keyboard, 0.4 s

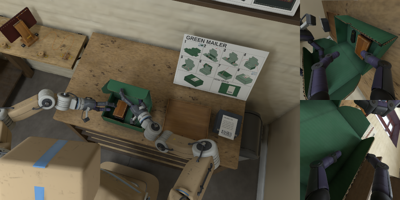R -108 1012 486, -50 9 86, -65 -70 -30, 52, tips 0 -31 145, 0 38 147. L -201 1106 439, 83 54 8, -55 83 6, 55, tips 0 36 146, 0 -35 146. Base. Camera 2073, 0 92 40, 100 0 0

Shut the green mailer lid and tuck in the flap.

R> d1 f6 e2 l4 z4 thumb 0 -4 1 index 0 -3 0 L> z12
